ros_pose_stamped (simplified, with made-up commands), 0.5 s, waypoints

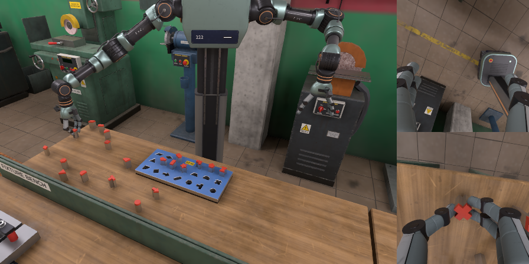R 323 -714 40, 0 0 -100, -97 24 0, 15, tips 0 -17 145, 12 15 146, -12 15 146. L 368 465 190, 0 0 -100, 0 -100 0, 126, tips 0 75 145, 12 -74 147, -12 -74 147. Base. Camera 1420 -60 730, -85 -1 -53, -2 100 0
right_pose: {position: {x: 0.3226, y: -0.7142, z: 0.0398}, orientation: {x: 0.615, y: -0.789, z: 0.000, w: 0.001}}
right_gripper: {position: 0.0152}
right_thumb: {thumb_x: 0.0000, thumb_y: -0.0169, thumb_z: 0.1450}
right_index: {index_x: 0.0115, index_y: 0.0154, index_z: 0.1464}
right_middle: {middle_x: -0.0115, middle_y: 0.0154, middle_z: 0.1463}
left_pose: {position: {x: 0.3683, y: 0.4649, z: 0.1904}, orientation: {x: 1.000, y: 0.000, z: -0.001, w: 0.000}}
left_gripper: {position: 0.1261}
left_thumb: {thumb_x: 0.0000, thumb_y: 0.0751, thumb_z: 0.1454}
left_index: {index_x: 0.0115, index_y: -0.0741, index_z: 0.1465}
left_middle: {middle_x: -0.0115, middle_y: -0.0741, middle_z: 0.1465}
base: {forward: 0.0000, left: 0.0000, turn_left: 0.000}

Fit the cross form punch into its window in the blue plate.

right_pose: {position: {x: 0.3230, y: -0.7138, z: 0.1090}, orientation: {x: 0.683, y: -0.731, z: 0.001, w: 0.003}}
right_gripper: {position: 0.0006}
right_thumb: {thumb_x: 0.0000, thumb_y: -0.0063, thumb_z: 0.1413}
right_index: {index_x: 0.0115, index_y: 0.0068, index_z: 0.1436}
right_middle: {middle_x: -0.0115, middle_y: 0.0069, middle_z: 0.1435}
left_pose: {position: {x: 0.3678, y: 0.4647, z: 0.1906}, orientation: {x: 1.000, y: 0.000, z: -0.002, w: 0.000}}
base: {forward: 0.0002, left: 0.0001, turn_left: 0.000}
